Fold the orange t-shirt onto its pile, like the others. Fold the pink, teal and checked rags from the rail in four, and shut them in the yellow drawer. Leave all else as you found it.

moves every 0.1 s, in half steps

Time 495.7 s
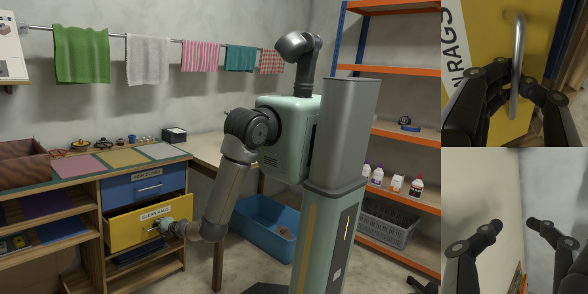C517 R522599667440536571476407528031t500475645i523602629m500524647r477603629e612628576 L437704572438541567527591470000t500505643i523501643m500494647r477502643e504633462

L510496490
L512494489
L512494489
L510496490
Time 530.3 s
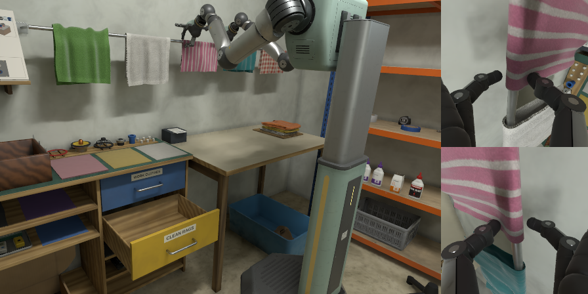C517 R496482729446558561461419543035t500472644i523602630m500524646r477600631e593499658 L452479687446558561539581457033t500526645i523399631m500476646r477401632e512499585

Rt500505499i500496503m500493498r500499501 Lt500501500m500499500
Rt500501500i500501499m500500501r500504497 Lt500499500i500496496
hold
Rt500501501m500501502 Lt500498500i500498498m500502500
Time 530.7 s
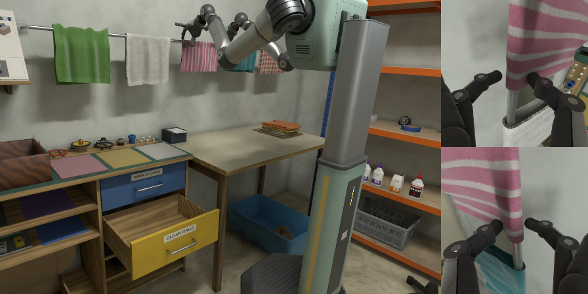C517 R496482729446558561461419543030t500475644i523602630m500522646r477600632e593499658 L452479687446558561539581457033t500526645i523400631m500476646r477398630e512499585

Rt500501500i500501499m500498499
Rt500499501m500499500 Lt500500501m500499500
Rt500500501m500499500 Lt500498500m500502500
Rt500503499i500498502m500494499r500501499 Lt500497499m500504499
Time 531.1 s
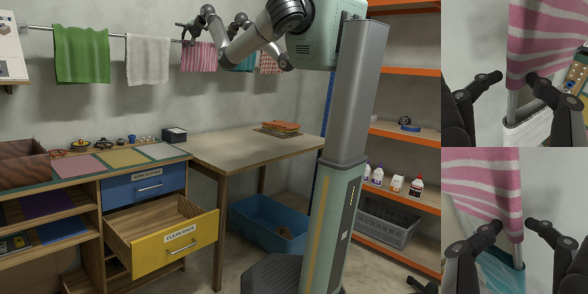C517 R496482729446558561461419543029t500475645i523602629m500521647r477601631e593499658 L452479687446558561539581457030t500524645i523400632m500477646r477398630e512499585

Rt500502500i500501500m500500501r500502498 Lt500499500m500499501
Rt500504499i500499501m500496499r500501499 Lt500497500m500501501
Rt500500501i500500499m500501500r500502498 Lt500499500m500501500
Rt500501500m500499500 Lt500495499i500499499m500508498r500502502
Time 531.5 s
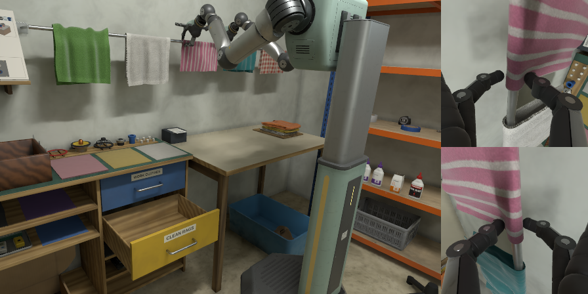C517 R496482729446558561461419543023t500477645i523600631m500518646r477600632e593499658 L452479687446558561539581457026t500522645i523400632m500479646r477398630e512499585

Rt500501500i500503498m500501500r500504496 Lt500499500i500497497m500502500r500500499
Rt500503500i500503497m500499500r500503497 Lt500498500i500497497m500502500r500500499
Rt500502499m500498499 Lt500501501m500498501
Rt500501500m500501500 Lm500500501
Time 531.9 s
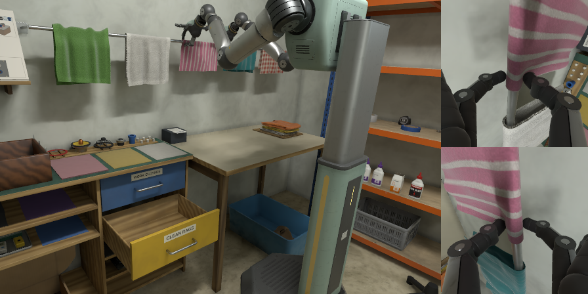C517 R496482729446558561461419543021t500479645i523602630m500518646r477599632e593499658 L452479687446558561539581457022t500521645i523401633m500481646r477402633e512499585

Rm500500501 Lt500497499i500497498m500505499r500497498
Rt500503499i500498502m500495499r500502498 Lt500498500i500496497m500502500r500496496
Rt500505499i500495504m500492498r500499501 Lt500496499i500497497m500504499
Rt500501500i500501500m500499500r500504496 Lt500494499i500502501m500507498r500502501
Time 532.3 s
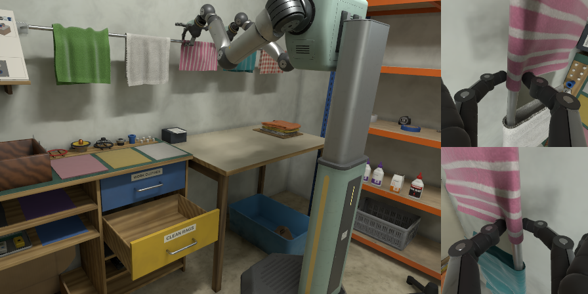C517 R496482729446558561461419543015t500482644i523600632m500515646r477598634e593499658 L452479687446558561539581457018t500519645i523400631m500483646r477399630e512499585

Rm500500501 Li500505504r500506505
Rt500502500i500500501m500495499r500503497 Li500505504m500507498
Rt500504499i500494505m500492498r500499501 Lt500495498i500503502m500508497r500506505
Rt500505499i500494505r500496503 Li500502501r500507505
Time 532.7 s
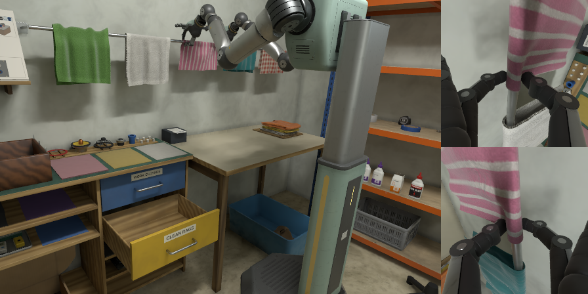C517 R496482729446558561461419543014t500482644i523600632m500514646r477597634e593499658 L452479687446558561539581457017t500518645i523408638m500484646r477405635e512499585

Ri500494505r500496503 Lr500507504
Rt500504499i500497502m500493497r500496503 Li500498499r500507504
Ri500498501r500495503 Lr500507504
Rt500504499m500492497r500495503 Lr500506503
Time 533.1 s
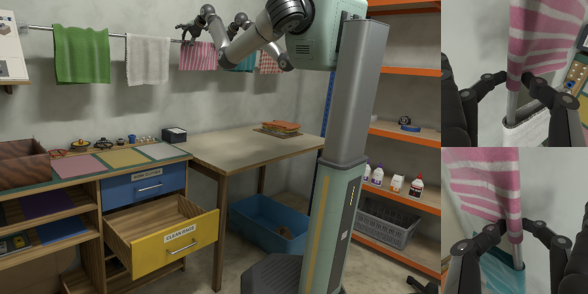C517 R496482729446558561461419543013t500483644i523592638m500514646r477591638e593499658 L452479687446558561539581457017t500518644i523411640m500484646r477414641e512499585

Ri500497502
Ri500495503r500495503
Ri500495503r500495503 Li500499499r500501501
hold
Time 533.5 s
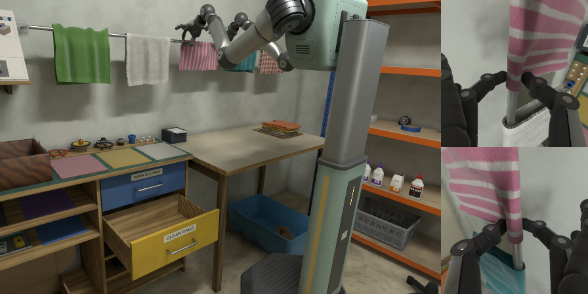C517 R496482729446558561461419543013t500483644i523588640m500514646r477586641e593499658 L452479687446558561539581457017t500518644i523410639m500484646r477418642e512499585

Ri500497502r500497502
Ri500497502r500498501
hold
R503496494i500499500
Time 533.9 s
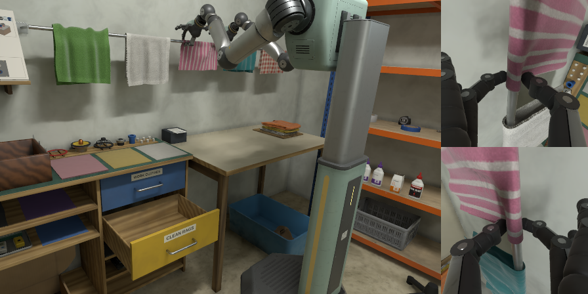C517 R496482729446558561461419543013t500483644i523584643m500514646r477583643e593499658 L452479687446558561539581457017t500518644i523413641m500484646r477418643e512499585

Rr500499500
hold
Ri500498501
hold
Rt500506498m500489496 Lt500493498m500511497
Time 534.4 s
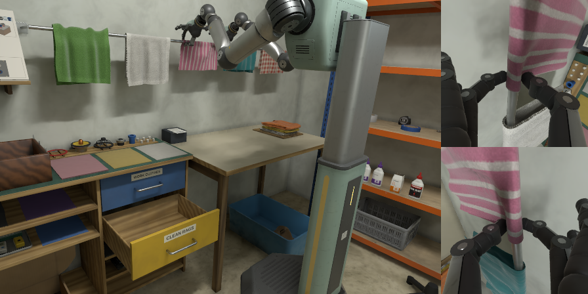C517 R496482729446558561461419543013t500483644i523582643m500514646r477582643e593499658 L452479687446558561539581457017t500518644i523413641m500484646r477418643e512499585

Rt500507497i500497501m500487495r500498501 Lt500491498i500497498m500512496r500502501
R505496494i500497501r500497502 Lt500491497i500498498r500503501
R505494494t500507497i500497501r500497502 L504496496m500512495
R504494493i500498501r500497501 Li500498499m500513495r500503501
R505492491
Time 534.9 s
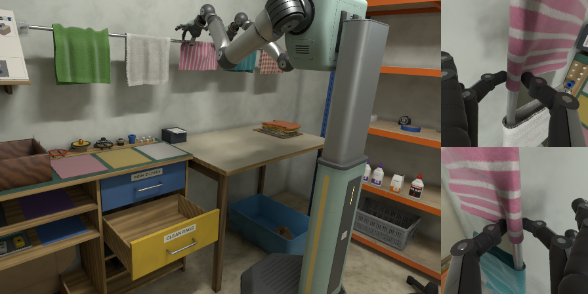C517 R496482729446558561461419543012t500484644i523579644m500514646r477580645e593500658 L452479687446558560539581457016t500518645i523415642m500484646r477421644e512499585

Rt500507498 L504494493
R507490490
L505494494
R508490491m500486494
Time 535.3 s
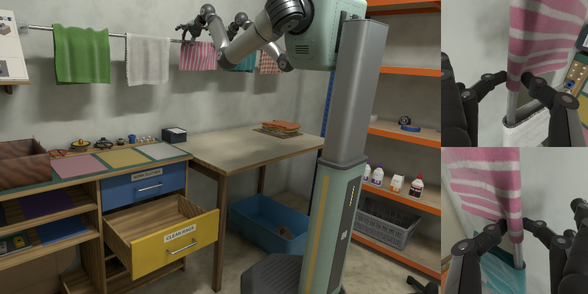C517 R496482728446558561461419543013t500484644i523578645m500515647r477578645e593500658 L452479687446558560539581457016t500518645i523412641m500484646r477422645e512499585

R509490490t500508497 L505494491
Rm500485494
R508488488 L505494494
L505496494
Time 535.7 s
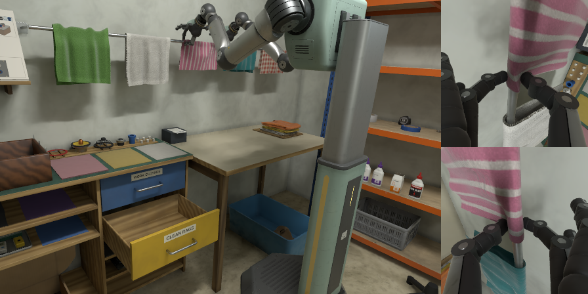C517 R497481728446558561461419543015t500484645i523578645m500516648r477578645e593500658 L453478686446558561539581457015t500517644i523412641m500485646r477422645e511499584

R508490491 L504496493
R507492493
R505494494 L500500497
R503498497
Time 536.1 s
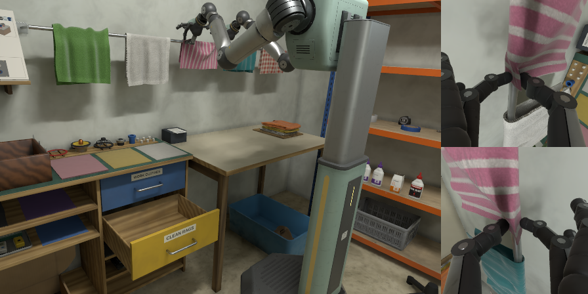C517 R498480726446558561461418543013t500484644i523578645m500515647r477578645e593500657 L453477685446558561539582457006t500513643i523412641m500490644r477422645e511499584

R500502500 L500502500t500496499m500507498
R499506501
R500506500 L499502499
R500504500 Lt500496499m500507498
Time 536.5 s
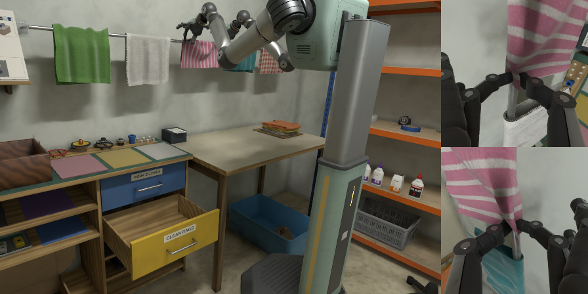C517 R499479726446558561461418543001t500489642i523578645m500508644r477578645e593500657 L454477685446558561539582457003t500512643i523412641m500491644r477422645e511499584

R500504500 L499502499
R501504499 L500500497
R501502499 Lt500496499m500508497
R503502497 L500500497
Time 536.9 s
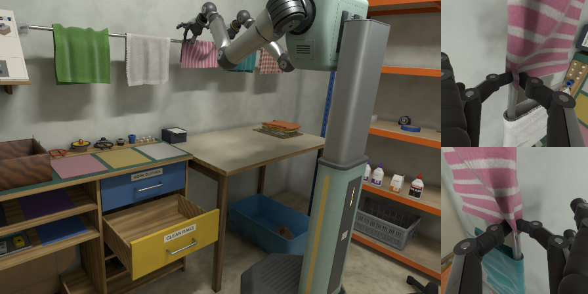C517 R499479726446558561461418543001t500489642i523578645m500508644r477578645e593500657 L454477685446558561539581457002t500511643i523412641m500491644r477422645e511499584

Lt500495499
R503500497
R503500497 L503498497
R503498497t500503499 Lm500508497
